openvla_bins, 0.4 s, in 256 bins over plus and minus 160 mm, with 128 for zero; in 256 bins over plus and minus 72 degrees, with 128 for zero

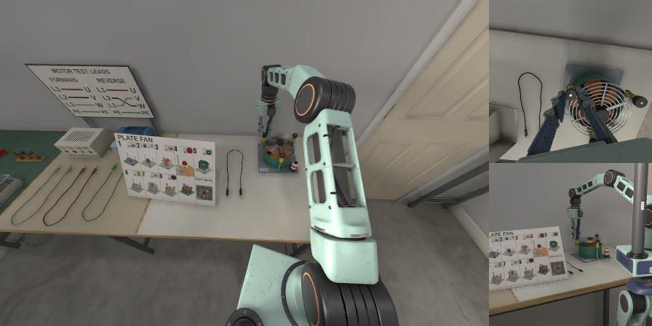R 102 -159 838, 0 63 77, 94 -26 22, 25. Base. Camera 711, 0 -62 -79

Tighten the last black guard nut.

129 128 129 128 89 78 74 128 128 128
